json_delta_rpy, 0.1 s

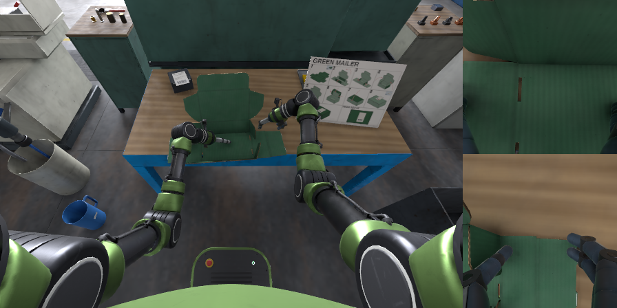R 710 -189 876, 29 15 -95, 17 -98 -10, 80, tips 0 -49 146, 12 48 147, -12 47 147. L 653 115 821, 44 3 -90, 1 -100 -3, 126, tips 0 103 126, 12 -103 129, -12 -102 129. Base. Head 0 58. Camera 99 -1 1597, 53 0 -85, 0 -100 0

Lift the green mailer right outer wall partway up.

{"left": {"position": {"x": -0.5, "y": -0.8, "z": 8.0}}}
